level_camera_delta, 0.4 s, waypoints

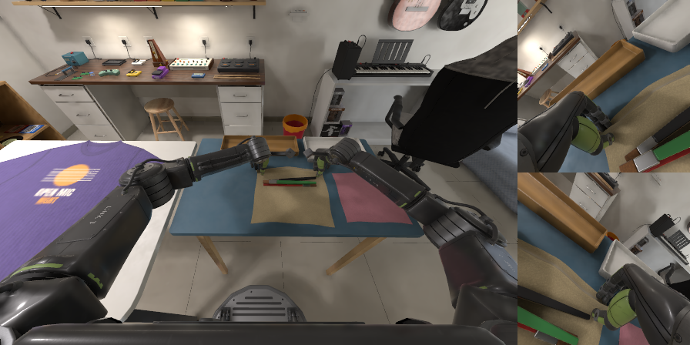R 245 539 490, 0 100 0, 3 0 100, 16, tips 15 19 124, 21 51 125, 4 49 125, -12 47 122, -28 49 109. L 16 539 495, 0 100 0, -3 0 -100, 7, tips 15 -25 124, 21 -47 124, 4 -47 125, -12 -47 121, -28 -49 109. Base. Head 0 49. Camera 1333, 0 75 66, 100 0 0

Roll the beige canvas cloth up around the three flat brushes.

R500506498500499500484t502526495i499489496m500495498r500500500 L498505500499500500493t505460485i498518491m501510495r500499500l500500500 B500500500 E499501
